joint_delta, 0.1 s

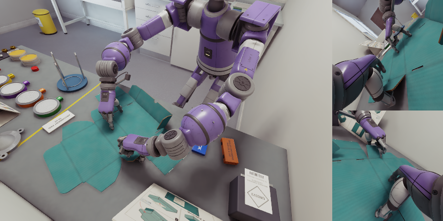R joints 91 26 -64 68 70 -53 2, 648 -60 815, -8 15 -99, 83 56 1, 63, tips 18 -8 123, 15 96 126, 6 44 74, -10 40 66. L joints 100 23 -76 35 129 -49 -91, 715 122 826, 32 -20 -93, -28 91 -29, 32, tips 16 -14 108, 16 -79 109, 6 -44 74, -10 -40 66. Torso joints 378. Base. Camera 844 378 1378, -53 -42 -74, -68 73 8

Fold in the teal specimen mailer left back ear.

R490496497491502507492499t501501500i501497501m500500500r500500500 L534493451526504515582499t500499500i500500500m500500500r500500500 B500500500
